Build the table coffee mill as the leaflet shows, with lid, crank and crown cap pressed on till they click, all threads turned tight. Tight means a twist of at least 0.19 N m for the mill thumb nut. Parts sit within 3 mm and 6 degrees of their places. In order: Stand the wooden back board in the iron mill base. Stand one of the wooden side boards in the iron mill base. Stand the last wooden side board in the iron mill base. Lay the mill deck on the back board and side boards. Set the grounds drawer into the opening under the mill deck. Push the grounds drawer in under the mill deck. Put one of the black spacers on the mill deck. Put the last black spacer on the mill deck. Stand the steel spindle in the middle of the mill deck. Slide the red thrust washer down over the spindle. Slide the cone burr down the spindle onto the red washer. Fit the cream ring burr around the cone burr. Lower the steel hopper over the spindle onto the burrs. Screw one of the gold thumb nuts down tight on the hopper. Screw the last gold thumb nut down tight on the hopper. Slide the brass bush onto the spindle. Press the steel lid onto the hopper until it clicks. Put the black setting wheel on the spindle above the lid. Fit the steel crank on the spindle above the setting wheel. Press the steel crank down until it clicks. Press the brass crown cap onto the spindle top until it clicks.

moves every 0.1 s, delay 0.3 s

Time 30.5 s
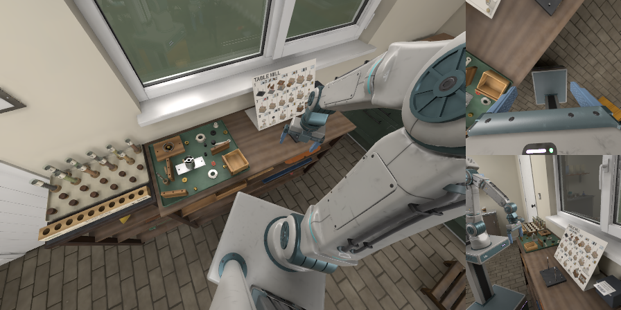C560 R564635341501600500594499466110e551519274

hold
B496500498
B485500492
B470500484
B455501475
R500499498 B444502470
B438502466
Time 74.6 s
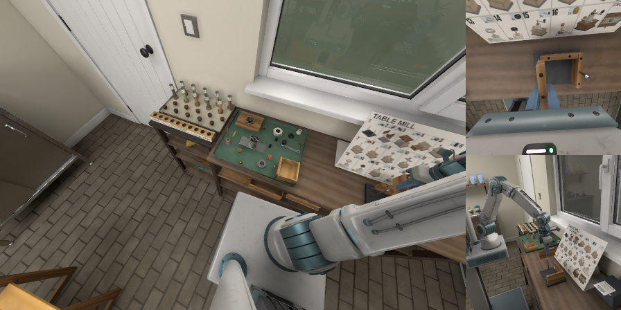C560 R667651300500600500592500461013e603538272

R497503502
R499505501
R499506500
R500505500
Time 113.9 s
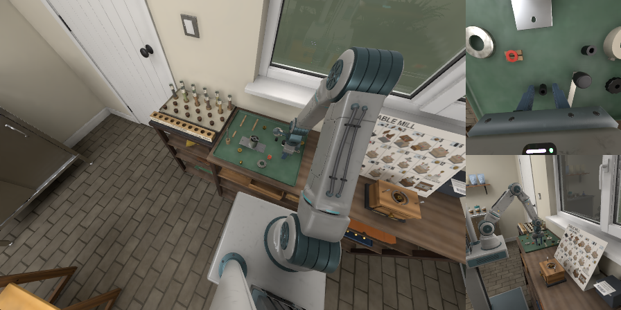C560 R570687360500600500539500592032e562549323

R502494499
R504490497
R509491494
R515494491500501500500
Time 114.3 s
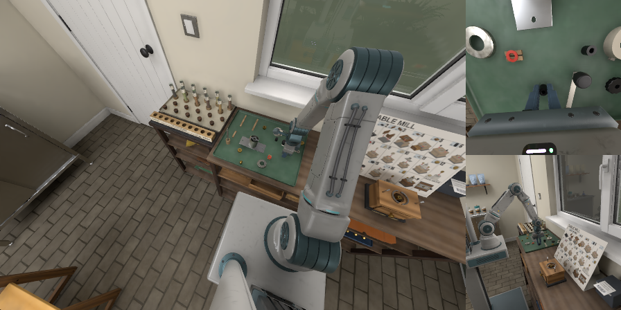C560 R570687360500600500539500592015e562548323

R525496485
R534494478500502500500
R543490472500503500500
R550484468500504500500
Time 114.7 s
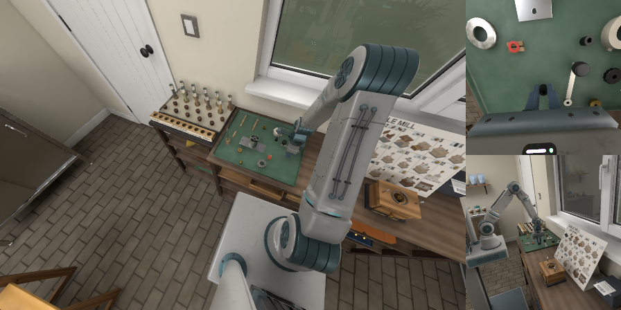C560 R574684358500600500540500592015e564546320

R553481466500505500500
R554479466500505500500
R553479467500505500500
R553478467499505500500e518489469
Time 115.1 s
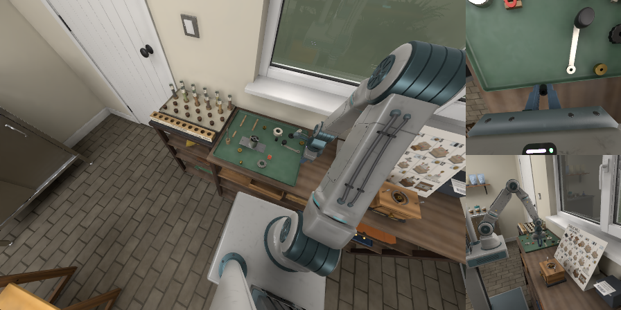C560 R592679346500600500544500590015e574542312

R553478467499505500500e516491470
R553478467500505500500e515493471
R553479467500505500500
R554479467500505500500
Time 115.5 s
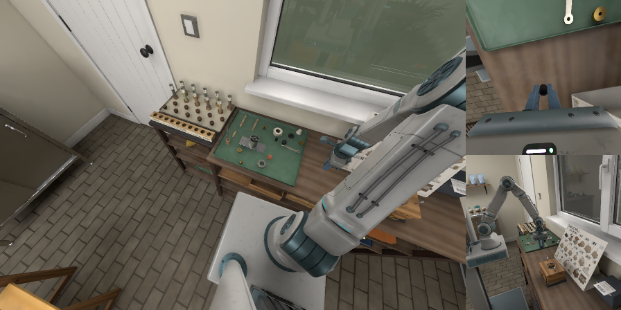C560 R614670333500600500550500586015e584537298

R553480468500505500500
R551482468500505500500
R547486471500504500500
R542490474500503500500
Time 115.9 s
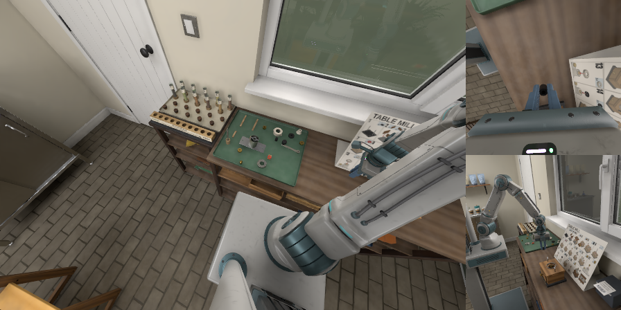C560 R636661319500600500556500583015e591534286

R535493479
R528496483500502499500
R520498488
R514499491
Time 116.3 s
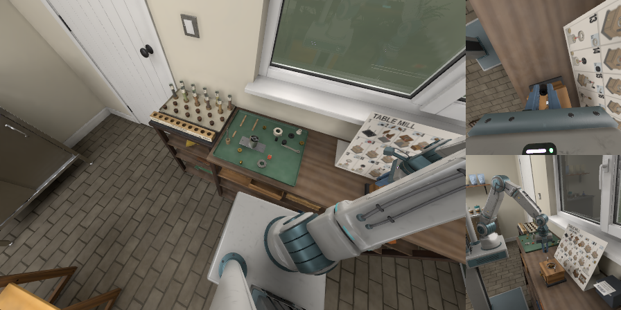C560 R654656308499600500560500580015e597535279

R507500495
hold
hold
hold
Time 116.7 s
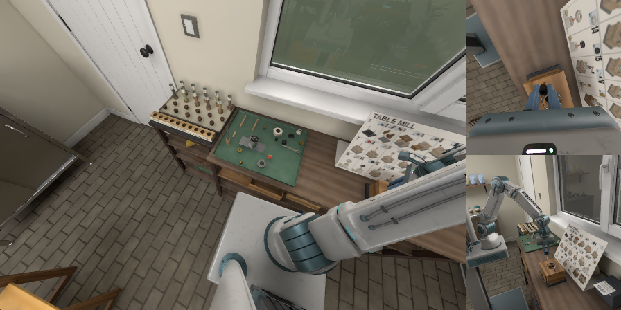C560 R662655303500600500562500579015e601537276

hold
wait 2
R503502499
R506504497
R506506497499500499500
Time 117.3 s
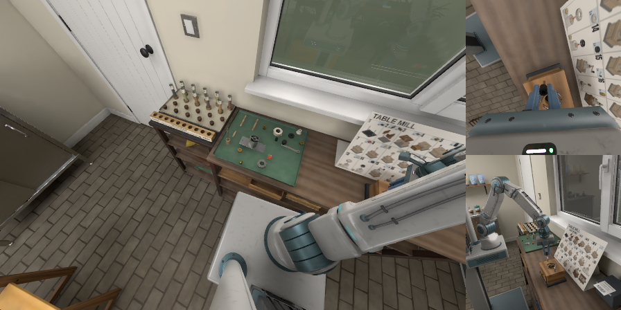C560 R662655303500600500561500579015e601538276

R503506498
R500506500
R500505500
R500504500
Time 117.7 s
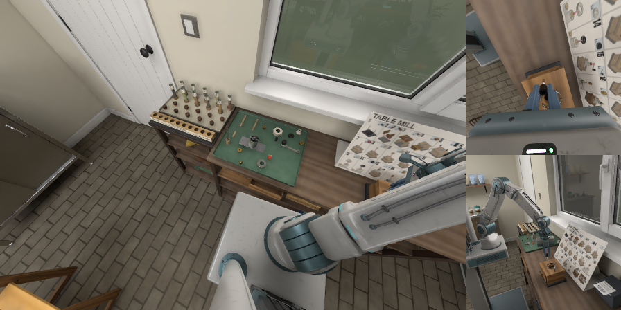C560 R664657302501600499561500579015e603539276

hold
hold
R500497500
R500493500
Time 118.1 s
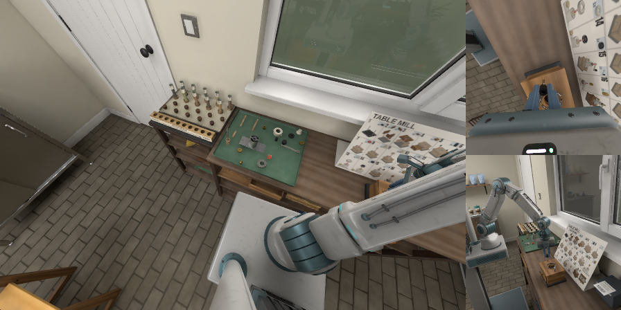C560 R664659302501600499561500579015e604539277

hold
hold
hold
hold
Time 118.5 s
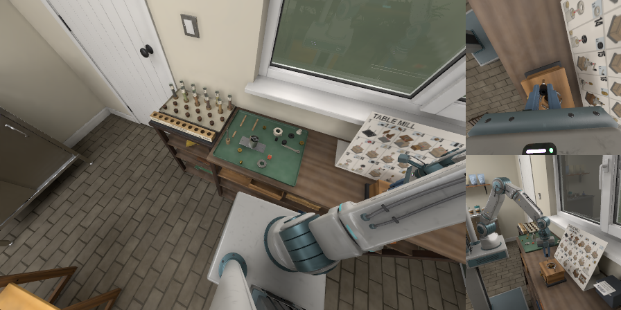C560 R664657302501600499561500579015e603539277

hold
R500501501
R499502501
R499504501
R499505500
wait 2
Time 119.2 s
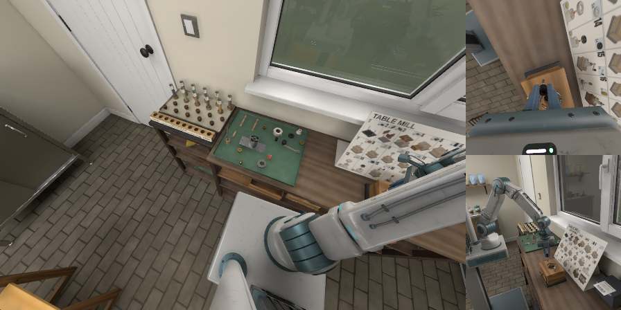C560 R664658302501600499561500579015e603539277

hold
R500505500
R500510500
R500513500
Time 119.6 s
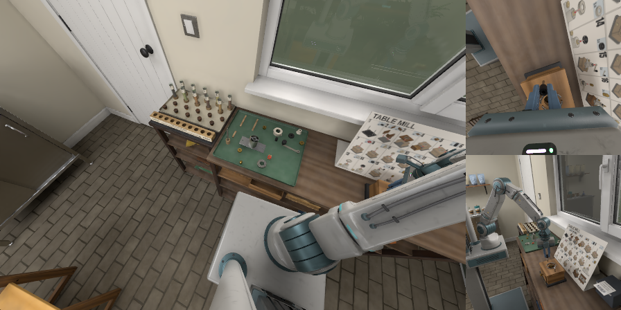C560 R664659302501600499561500579015e604540277

R500512500
R500511500
R500510500
R500509500
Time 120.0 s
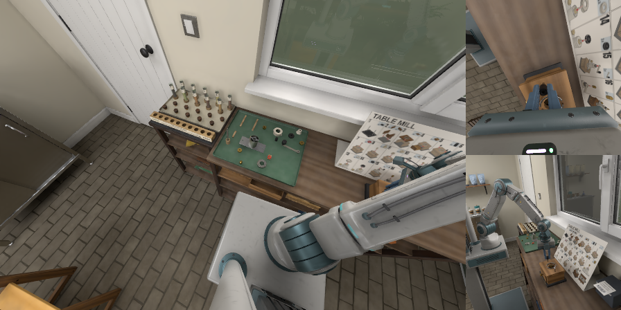C560 R664662302501600499561500579015e605541278

R500507500
R500505500
hold
hold
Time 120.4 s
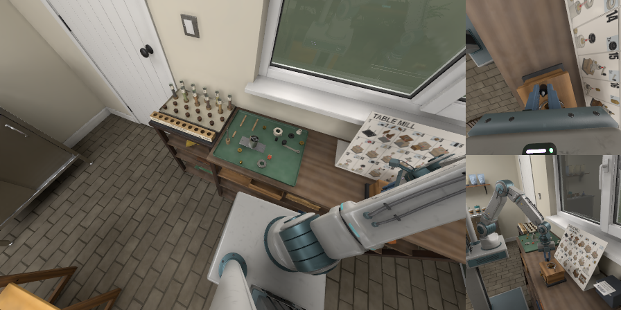C560 R664667302501600499561500579015e607543279

R500502500500500500521
hold
hold
hold
R500495500
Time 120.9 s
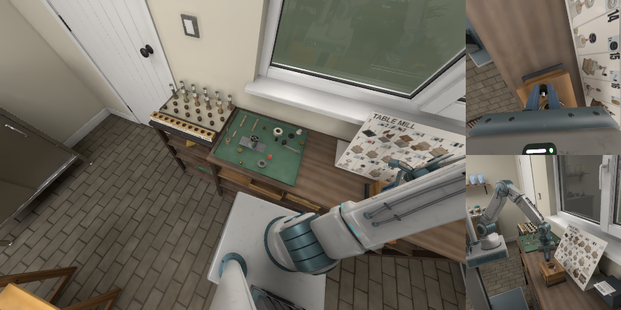C560 R664667302501600499561500579029e608543279

R500488500
R500482501
R500480501
R497483503
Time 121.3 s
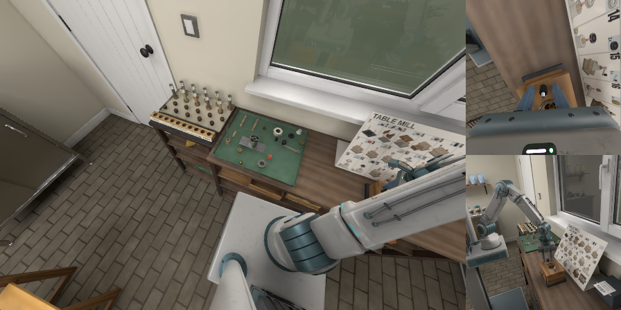C560 R664667302501600499561500579036e608544279

R492489506500501500500
R485495512
R478501519500502500500
R469505527500504500500e484495519
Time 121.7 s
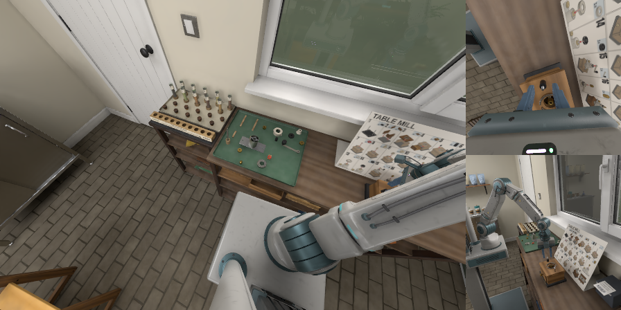C560 R663659303501600499562500579036e604540277

R459507535500505500500
R453508541499506500500
R450509543500507500500
R450509544500508501500
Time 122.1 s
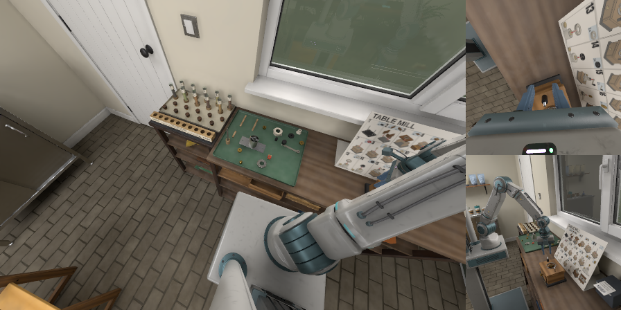C560 R655660310501600500564499577036e599538281

R449509544500508501500
R450509544500508500500
R450510544500508500500
R450509544500509500500
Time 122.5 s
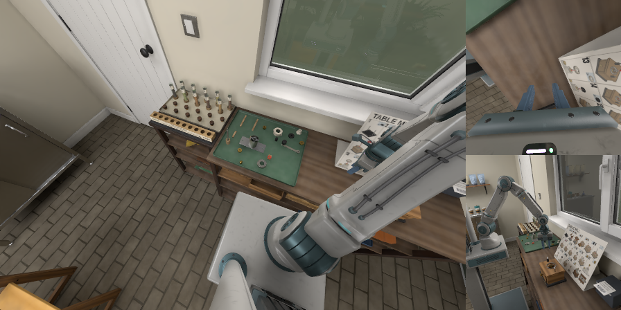C560 R633664329501600499572500569036e590537292

R449509544500509501500
R449509544501509501500
R450509544501508500500e470511529
R450510544500508500500e467513529
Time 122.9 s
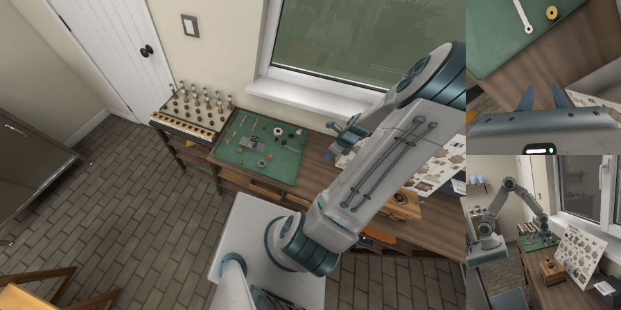C560 R612668347501600499580500560036e580538303

R449509545500508500500
R450509544500508500500
R452508543501507500500
R454508541501506500500
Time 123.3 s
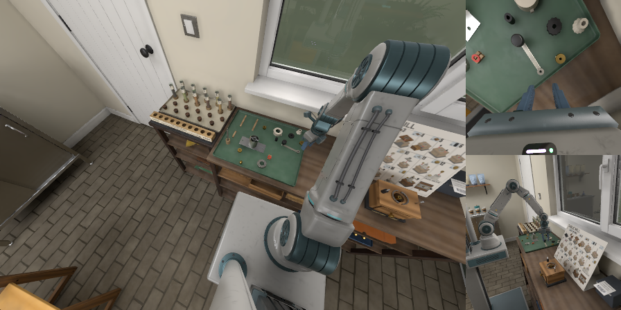C560 R592671365500600499586500550036e568542315

R459508537501505501500
R465507531500504501500
R472505525500503500500
R478503519501502500500
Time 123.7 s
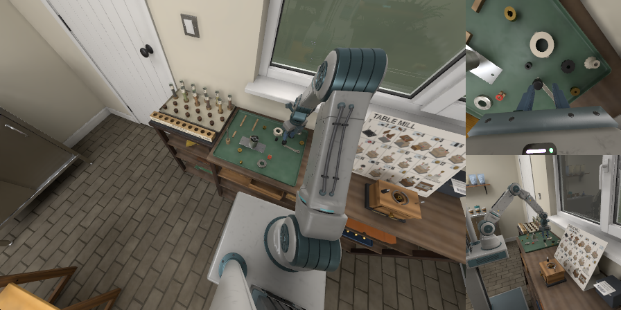C560 R572675382500600500591500542036e556549324

R485502513501502500500
R491502508
hold
hold
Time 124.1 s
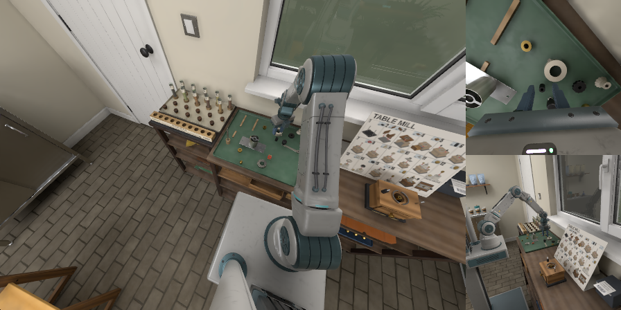C560 R561677391500600500593500538036e549555330

hold
hold
hold
R503502494
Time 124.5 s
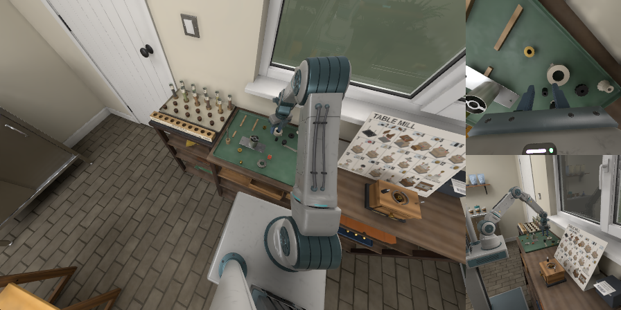C560 R559677393500600500593500537036e547556331

R506504487
R508507483
R507510484
R505516489
R503519495
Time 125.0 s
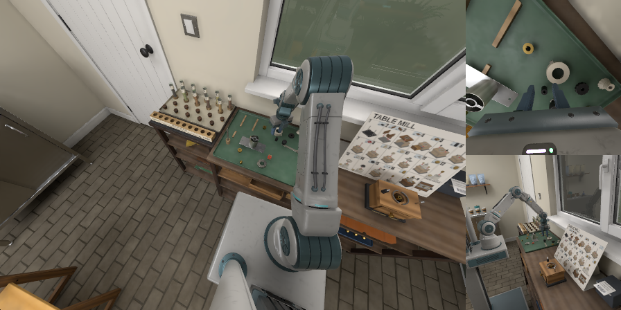C560 R561678390500600500593500537036e548555330

R501518499
R500513500
R500507500
hold
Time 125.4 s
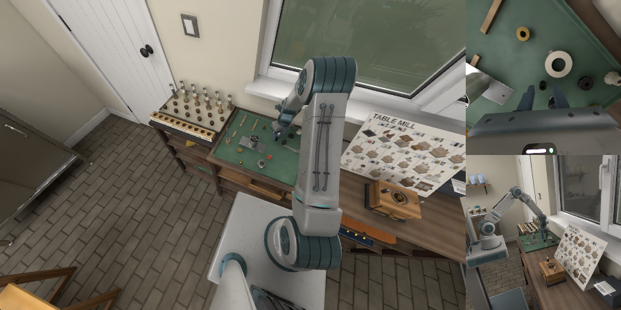C560 R563682386500600500593500537036e550556331

R500500500
hold
hold
hold
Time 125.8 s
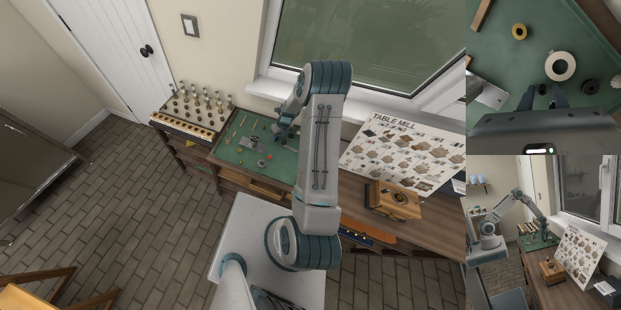C560 R563687386500600500593500537036e551559332

R500500500500500500464
hold
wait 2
R500495500
R500487500
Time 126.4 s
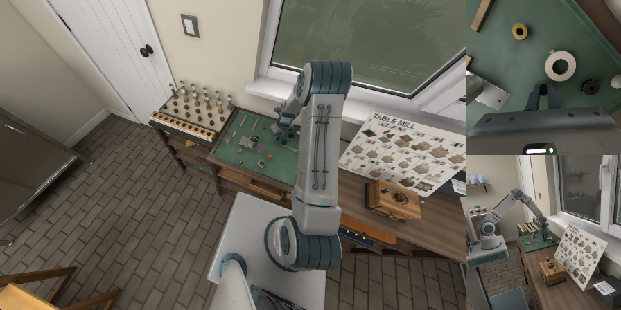C560 R563687386500600500593500537014e551559332

R500474500
R500463500e493478484
R502451498
R507443494
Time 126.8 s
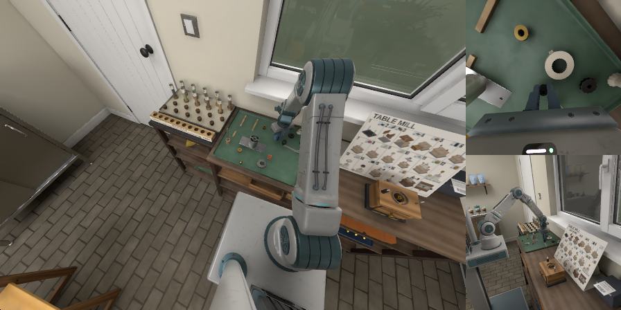C560 R563684386500600500593500537014e551557331

R520446485
R536460473
R548478465
R554491461
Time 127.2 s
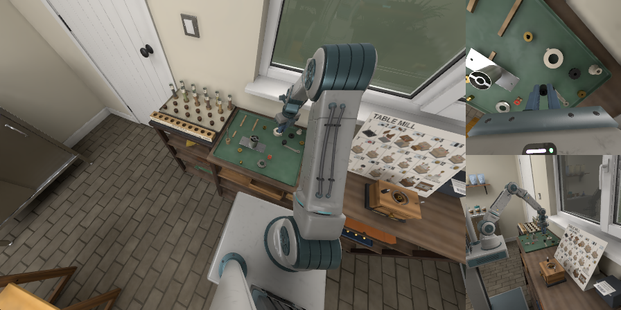C560 R564667385500600500593500537014e549546323

R555498460
R556501459
R556500459
R555500460500500500500
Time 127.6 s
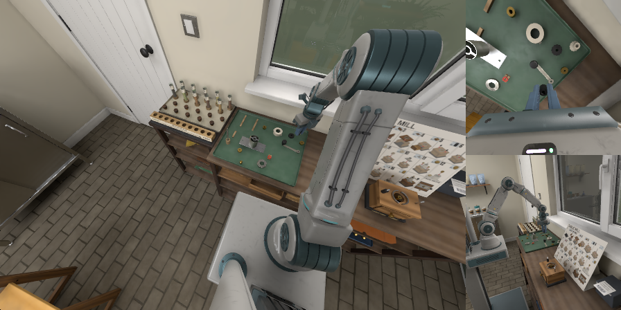C560 R584655371500600500593500537014e557537312

R555500460
R555500460e525499486
R555500460e525501487
R555500460e526502487
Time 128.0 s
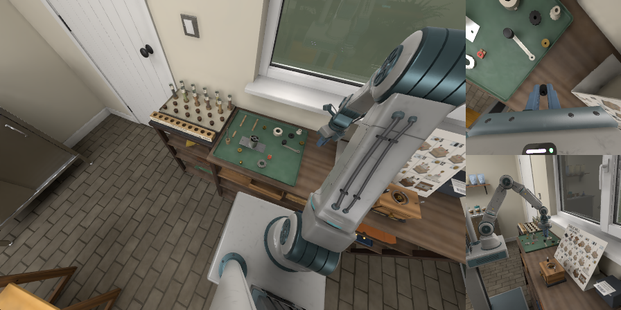C560 R604655356500600500593500537014e568534304

R555500460e528504486
R555500460e529506486
R555500460e529508486
R555500460e530509486
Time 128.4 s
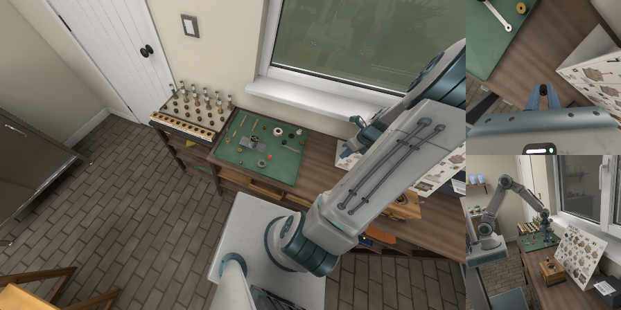C560 R626656340500600500593500537014e579534299

R555500460e530511485
R556500460e531513485
R555500460e531515485
R554500461e531517484
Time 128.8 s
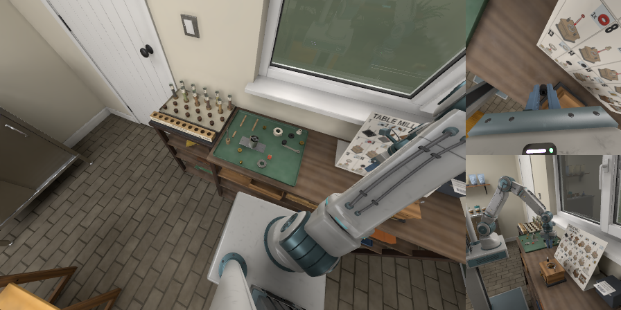C560 R651656322500600500593501537014e591537293

R551500464e529518485
R546500467e527518486
R539500473e523516488
R531500477e519514489
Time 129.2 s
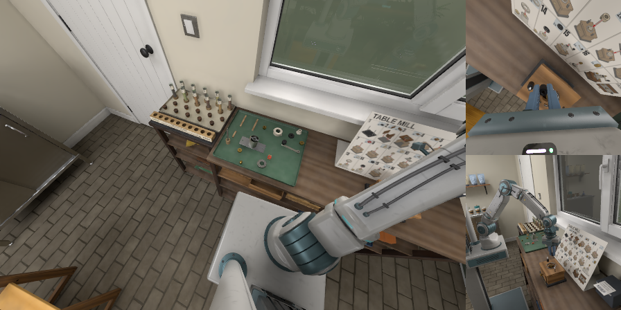C560 R673656306499600500593501537014e603543287

R524500483e514512492
R517500488e510509494
R510500493e506506497
R504500497501499500500e502502499
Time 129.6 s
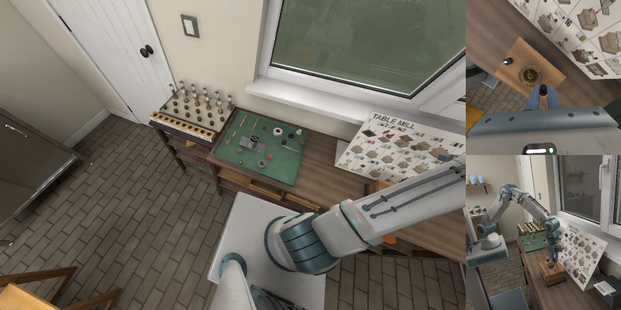C560 R688656295499600500593501537014e613550281

hold
hold
hold
hold
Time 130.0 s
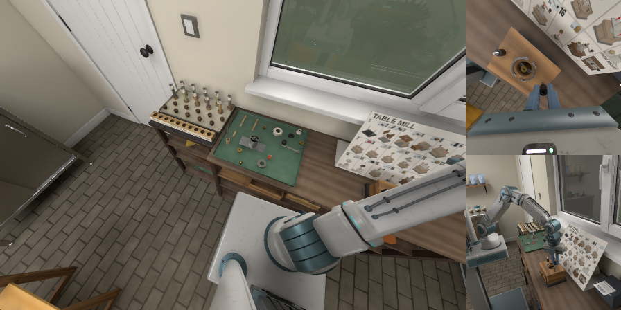C560 R692656292500600500593500537014e616553280

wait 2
R500501497499501499500
R500502494
R500503493
R500503494499500500500
R500504496
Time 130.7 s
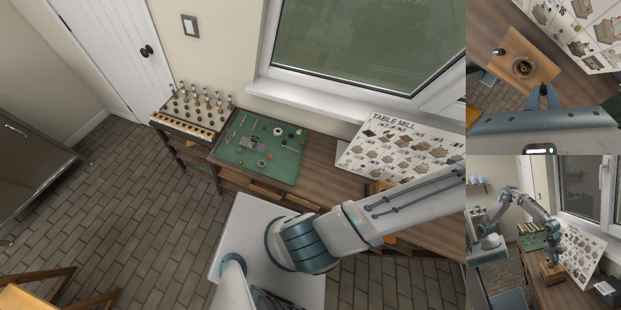C560 R692656291500600500593500537014e616553280

R500505499
R500506500
R500506500
hold
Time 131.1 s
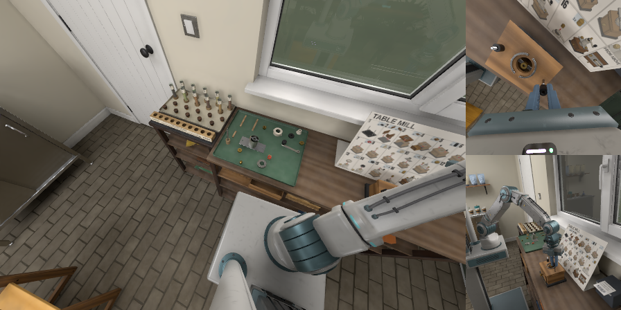C560 R692658289500600499593500537014e616553280

R500501500
hold
hold
R500505500
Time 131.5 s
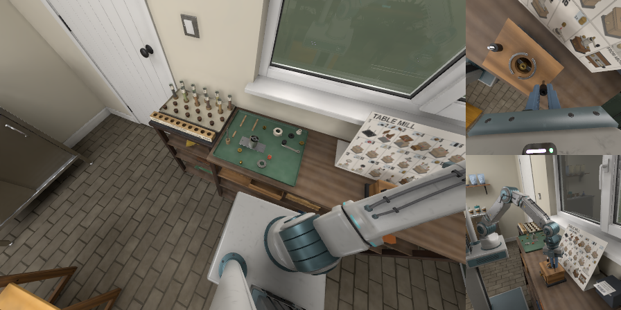C560 R692660290501600499593500537014e617554280

R500510500
R500513500
R500512500
R500511500
R500510500
R500509500
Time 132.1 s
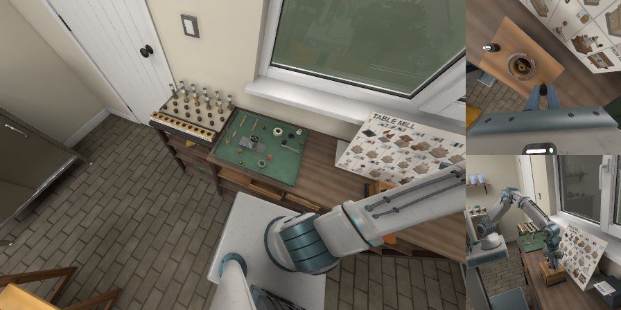C560 R692663290500600499593500537014e618556280

R500508500
hold
hold
R500503500499500500514
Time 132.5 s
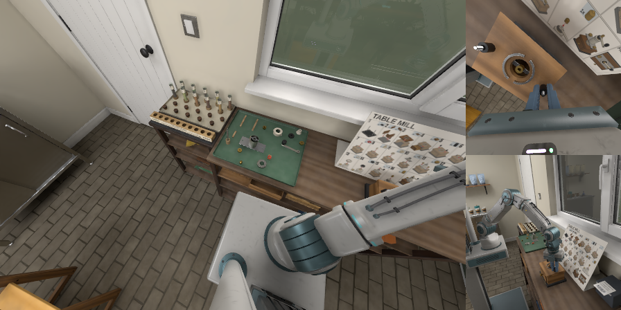C560 R692667290500600499593500537014e620558280

hold
hold
hold
R500498499
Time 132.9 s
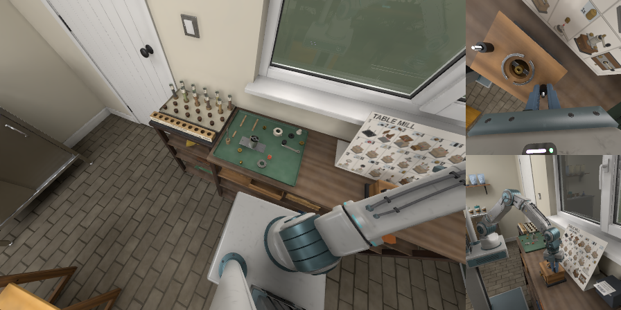C560 R692667290501600499593500537014e620558281

R500491500
R500483500
R500475500
R499474500
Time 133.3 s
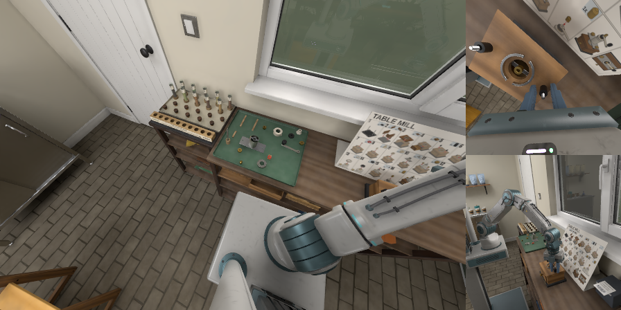C560 R692668289501600498593500537028e620558281

R498475501
R496480502
R492487504
R487493506
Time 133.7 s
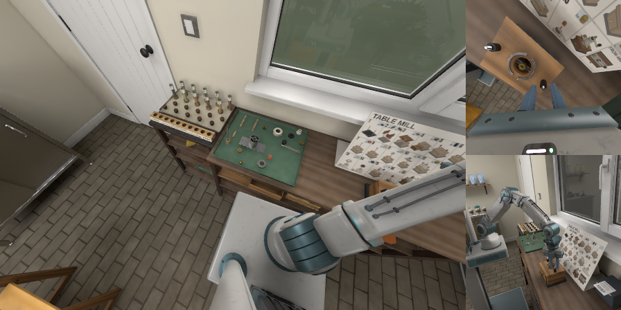C560 R692661289501600498593500537028e617554280

R485496507
R485498507501499500500
R485499507
R484499507
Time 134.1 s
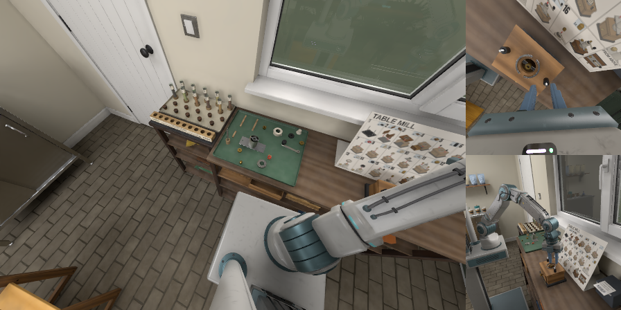C560 R689654291501600498593500537028e613550280

R484499507
R483499507
R480500508
R475499512500499500500
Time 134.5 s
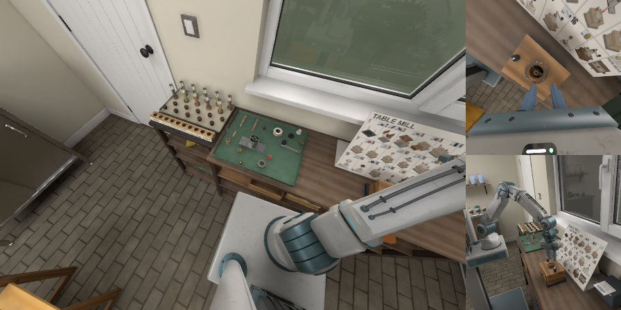C560 R683653294501600499593500538028e609546280

R463500517500498500500
R452500521500498500500
R443500525500498501500
R439500528499498501500
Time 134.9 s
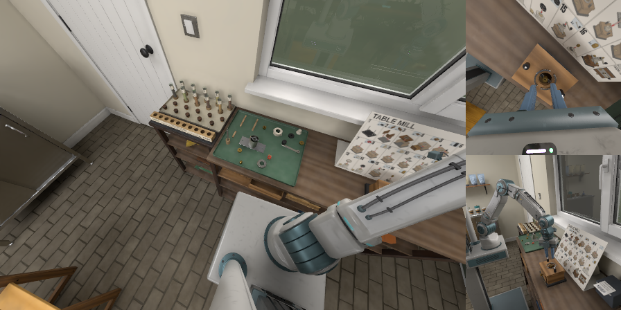C560 R675653297501600499592500538028e604542282

R437500529499498500500
R436500529500498500500
R436499528500497501500e465486506
R437500528500497501500e466488506
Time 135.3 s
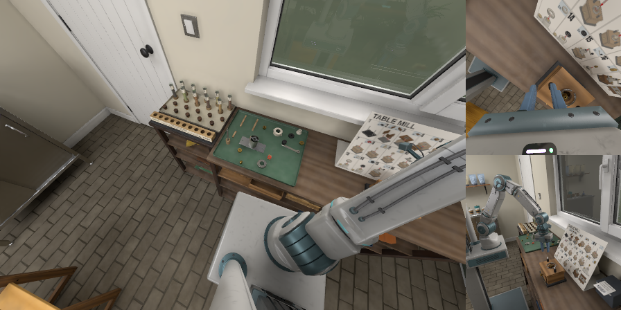C560 R657653306501600499591500541028e592534284

R437500529500497501500e468490505
R437500528500497501500e470492504
R438500528500497500500
R437500528500497500500
